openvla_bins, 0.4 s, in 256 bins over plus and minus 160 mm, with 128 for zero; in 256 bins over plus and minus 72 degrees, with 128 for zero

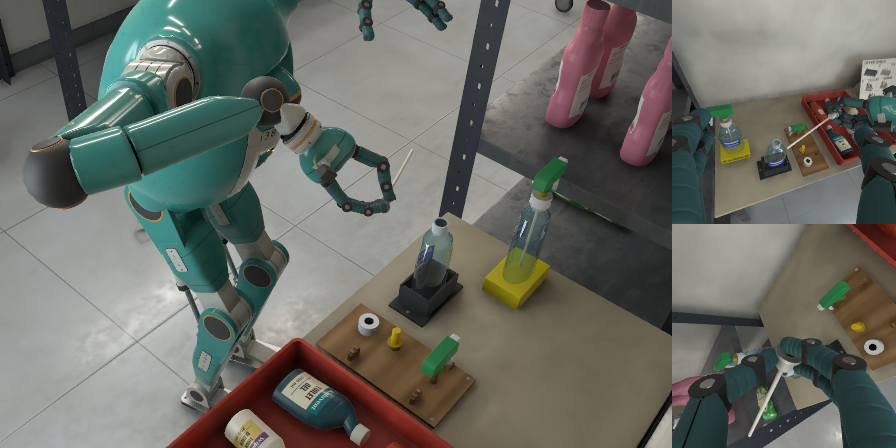R 69 -38 1172, 73 59 35, -68 67 29, 6, tips 0 -13 145, 12 5 146, -12 15 146. L 115 -327 1248, 41 87 -28, -86 27 -43, 126, tips 0 75 145, 12 -74 147, -12 -74 147. Base. Camera 1090, 6 -74 -68

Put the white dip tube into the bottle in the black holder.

152 96 124 82 106 92 0 128 128 128 128 128 128 128 128 128 128 128 128 128 128 128 255 128 128 128 128 128 128 128 128 128 128 128 128
